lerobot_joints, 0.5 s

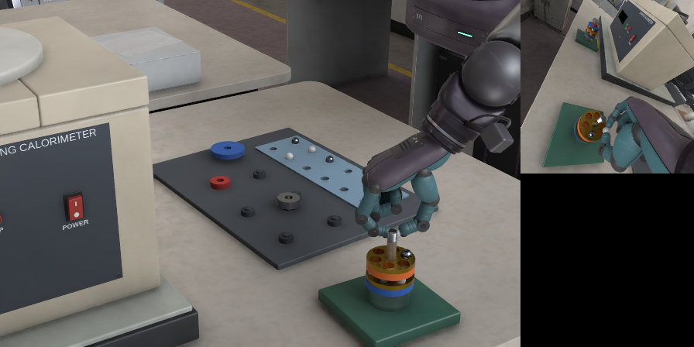R joints -87 73 -55 89 29 31 63, 479 354 97, 0 0 -100, 92 -40 0, 2, tips 18 34 106, 18 57 108, 7 45 63, -10 43 56, -22 42 51. Torso joints 727. Base. Camera 1063 1105 631, -42 -80 -43, -88 47 -1
{"j1.pos": -86.8, "j2.pos": 72.7, "j3.pos": -54.8, "j4.pos": 89.0, "j5.pos": 28.7, "j6.pos": 30.9, "j7.pos": 63.1, "grip.pos": 3, "thumb_x.pos": 17.8, "thumb_y.pos": 33.6, "thumb_z.pos": 106.3, "index_x.pos": 18.4, "index_y.pos": 57.3, "index_z.pos": 108.0, "middle_x.pos": 6.7, "middle_y.pos": 44.8, "middle_z.pos": 62.7, "ring_x.pos": -10.0, "ring_y.pos": 43.4, "ring_z.pos": 55.6, "little_x.pos": -21.9, "little_y.pos": 41.9, "little_z.pos": 50.8, "t1.pos": 727.3, "forward.pos": 0.0, "left.pos": 0.0, "turn_left.pos": 0.0}

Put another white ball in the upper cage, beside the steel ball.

{"j1.pos": -86.0, "j2.pos": 74.6, "j3.pos": -53.8, "j4.pos": 87.9, "j5.pos": 29.2, "j6.pos": 30.0, "j7.pos": 63.8, "grip.pos": 0, "thumb_x.pos": 17.8, "thumb_y.pos": 36.6, "thumb_z.pos": 105.3, "index_x.pos": 19.4, "index_y.pos": 53.3, "index_z.pos": 106.0, "middle_x.pos": 6.6, "middle_y.pos": 44.8, "middle_z.pos": 62.6, "ring_x.pos": -10.1, "ring_y.pos": 43.7, "ring_z.pos": 55.3, "little_x.pos": -21.2, "little_y.pos": 41.1, "little_z.pos": 50.9, "t1.pos": 727.3, "forward.pos": -0.1, "left.pos": -0.2, "turn_left.pos": 0.0}
